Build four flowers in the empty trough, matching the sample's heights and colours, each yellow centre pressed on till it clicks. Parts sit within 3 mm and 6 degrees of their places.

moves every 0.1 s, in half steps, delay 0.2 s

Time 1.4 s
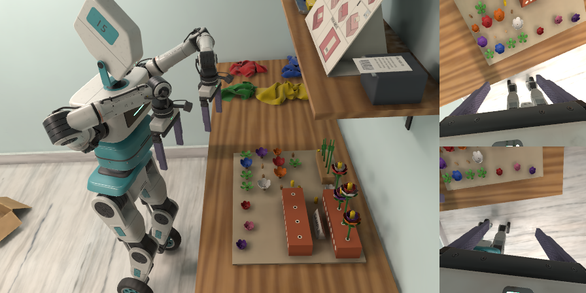C537 R442707509500600500469500405128e377646471 L476717574500600500469500405128e467660647

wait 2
L497500497497498501500
L494500494497494503500
L488502492494490505500
L483502488491486508500e498496508
L478500485488480511500e496494511
L475498480488476513500e498498514
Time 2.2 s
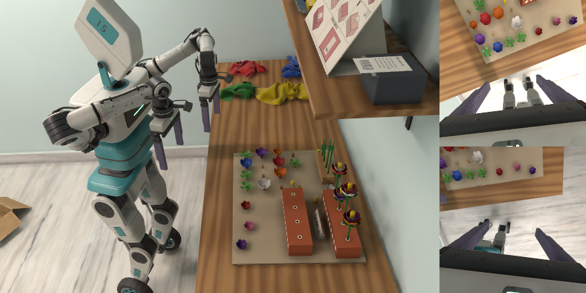C537 R442707509500600500469500405128e377646471 L475717572498600498473497404128e467661648

L470496476486472517500e497498516
L465494472483468520500e497498518
L462488469482464524500e497500522
L458484468483460528500e497500524
L456480465483454533500e496500526
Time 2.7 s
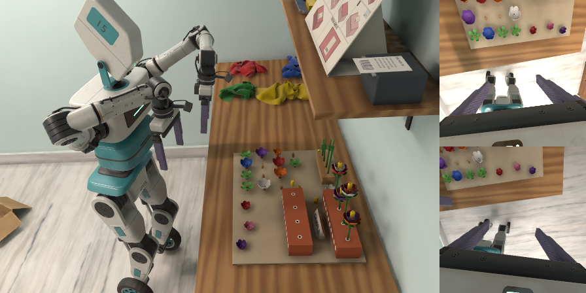C537 R442707509500600500469500405128e377646471 L467717566487598483499483401128e466659652

L455474463484450537500e495500528
L454466460484448543500e495500530
L456458459484444550500e492500531
L461450458486440557500e492502533
L465442459487438561500e491502535
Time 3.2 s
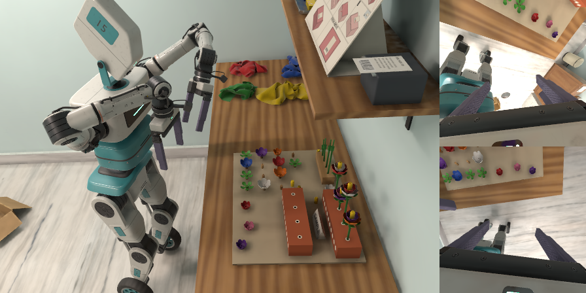C537 R442707509500600500469500405128e377646471 L454709555468584456553477418128e464659658

L472436462489438568500e491504537
L484430464491436575500e491506537
L496424465493436582500e491506537
L507422471495436589500
L520424477496438593500
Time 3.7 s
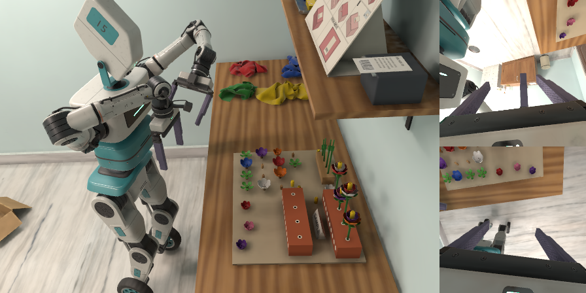C537 R442707509500600500469500405128e377646471 L447692545460554426592520465128e462659668

L536426484495440597500
L550430493493440603500
L563440501493442609500
L574452511492444611500
L586464521490446612500
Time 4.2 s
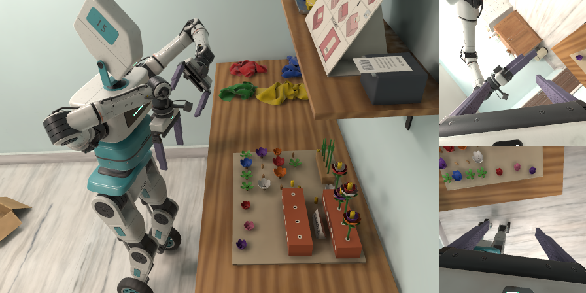C537 R442707509500600500469500405128e377646471 L456672540478518404544589507128e458661678

L595476530485444615500
L606486542480442617500
L617492556477438614500e480506529
L620498565474436603500e478496523
L609500572475436586500e481490513
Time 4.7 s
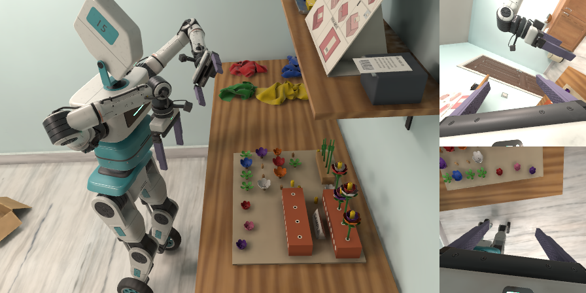C537 R442707509500600500469500405128e377646471 L482665549522502402440579488128e453664688

L597504577482438572500e483484507
L579510582487440561500e484480503
L557520585491442556500e485480500
L536528587493446555500e485480500
L514538588498450554500e485480500
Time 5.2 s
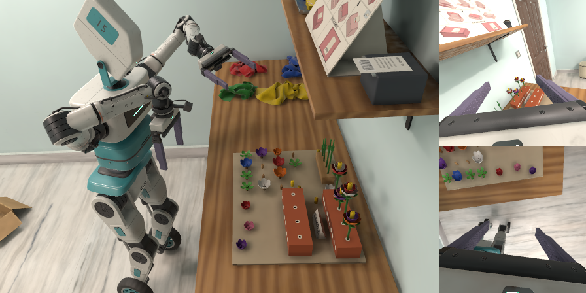C537 R442707509500600500469500405128e377646471 L507667570567518428426517435128e448661692

L494544586501454551500
L476546583503458549500
L463544578505460545500
L453542575508464542500
L444536571511468539500
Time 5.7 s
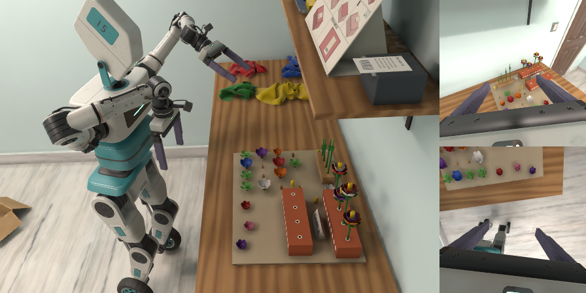C537 R442707509500600500469500405128e377646471 L507678593575553460461487409128e444657692

L440530565511472537500
L437526560511474533500
L438520556512478529500
L440514550512482527500
L444510543511484524500
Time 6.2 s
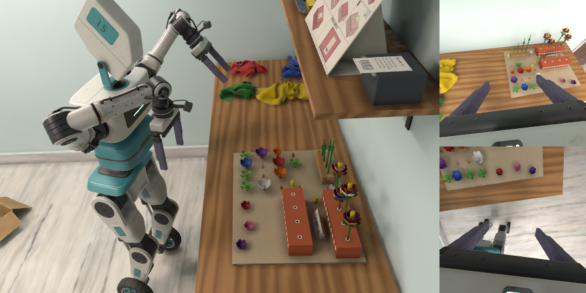C537 R442707509500600500469500405128e377646471 L491686611560579485493487401128e440654693

L450508539510488520500
L458504533512490516500
L466502529508492513500
L473500521507494511500
L481500515506496508500
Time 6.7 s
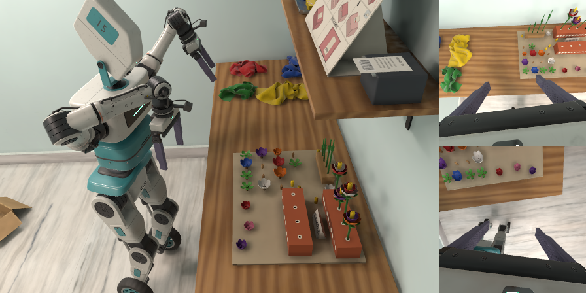C537 R442707509500600500469500405128e377646471 L477688622545589500507497400128e438652693

L489500509
hold
hold
hold
hold
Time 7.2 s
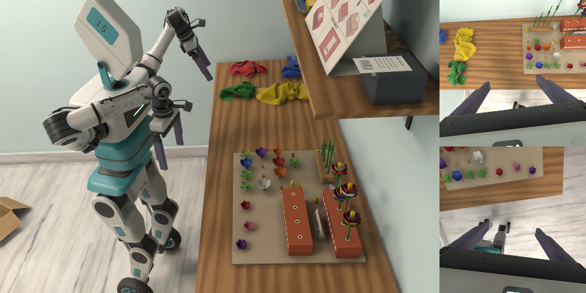C537 R442707509500600500469500405128e377646471 L473688625541591504509500400128e437652693

B501500496
B502500490
B503500481
B504500473
L499500497 B505500466
R499500497 B506500459
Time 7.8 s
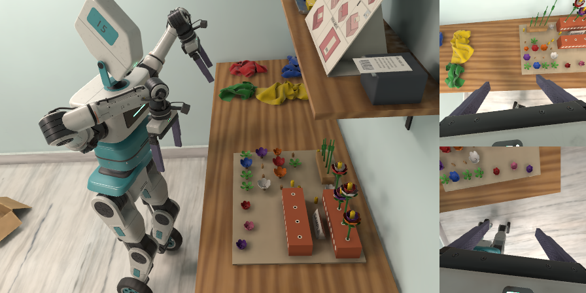C537 R439707506500600500465500406128e374646471 L476689621541591502505500400128e441651691

L501500498 B508499451
B509499444
B509500439
B510500434
B511499430
